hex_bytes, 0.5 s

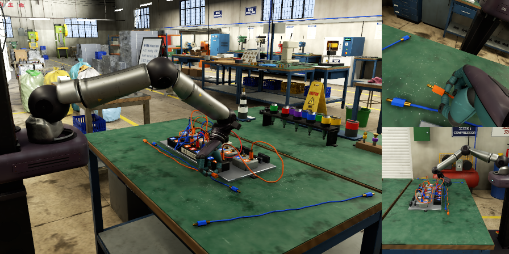R 75 482 1037, 16 93 -32, -89 0 -46, 0, tips 18 36 106, 19 54 106, 6 44 67, -10 41 60, -21 41 54. Base. Camera 510, 0 27 96, 100 0 0

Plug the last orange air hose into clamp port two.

80477860576B52FB3AFF280A8357DF8087C17DF80180C7DF80380D7E97F78057EF800800800
